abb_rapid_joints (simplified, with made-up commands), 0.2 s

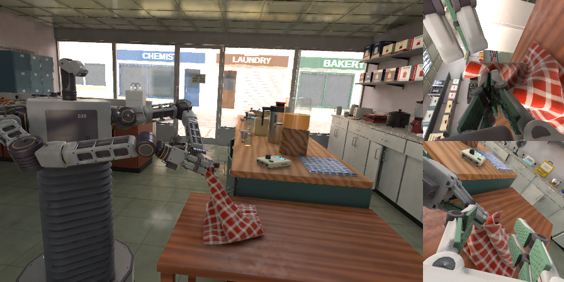R joints 77 -10 -73 58 -91 36 -36, 620 388 982, 19 88 -43, 97 -11 21, 65. L joints 22 101 -49 117 -78 -21 102, 608 452 927, 95 -27 -13, -23 -37 -90, 2. Torso joints 228. Camera 1437 -129 1295, -80 56 -21, 56 83 5
T_ROB_R: MoveAbsJ [76.9,-10.2,-73.1,58.0,-91.3,36.5,-36.0], v10, fine, tool0;
T_ROB_R: g_MoveTo 64.9;
T_ROB_L: MoveAbsJ [22.3,100.8,-49.2,116.7,-78.4,-21.4,101.8], v10, fine, tool0;
T_ROB_L: g_MoveTo 1.9;
Set_torso [228.1];

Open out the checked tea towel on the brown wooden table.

T_ROB_R: MoveAbsJ [77.1,-11.3,-72.4,56.0,-90.4,37.0,-28.0], v40, fine, tool0;
T_ROB_L: MoveAbsJ [22.3,100.8,-49.2,116.7,-78.5,-21.4,101.8], v10, fine, tool0;
T_ROB_L: g_MoveTo 0.4;
